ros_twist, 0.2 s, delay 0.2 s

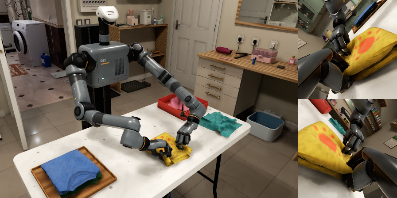R 700 -119 20, 32 28 -90, 21 91 36, 2, tips 18 43 120, 25 62 124, 6 60 123, -13 41 58. L 704 13 20, 21 -30 -93, -11 94 -32, 7, tips 18 -38 121, 25 -63 124, 6 -62 123, -13 -41 58. Base. Camera 1250 -775 735, -64 63 -43, 69 73 4

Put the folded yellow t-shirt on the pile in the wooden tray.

right_twist: {linear: {x: 0.001, y: 0.003, z: 0.003}, angular: {x: 0.03, y: -0.03, z: 0.00}}
right_gripper: {position: 0.000}
right_thumb: {thumb_x: 0.000, thumb_y: 0.006, thumb_z: -0.003}
right_index: {index_x: 0.000, index_y: 0.000, index_z: 0.000}
right_middle: {middle_x: 0.000, middle_y: -0.005, middle_z: -0.005}
right_ring: {ring_x: -0.001, ring_y: 0.005, ring_z: -0.005}
left_twist: {linear: {x: -0.001, y: 0.002, z: 0.000}, angular: {x: -0.02, y: -0.03, z: 0.01}}
left_gripper: {position: 0.000}
left_thumb: {thumb_x: -0.001, thumb_y: -0.008, thumb_z: -0.004}
left_index: {index_x: 0.000, index_y: 0.010, index_z: -0.004}
left_middle: {middle_x: 0.000, middle_y: 0.005, middle_z: -0.004}
left_ring: {ring_x: -0.001, ring_y: -0.006, ring_z: -0.005}
cmd_vel: {linear: {x: 0.000, y: 0.000}, angular: {z: 0.00}}
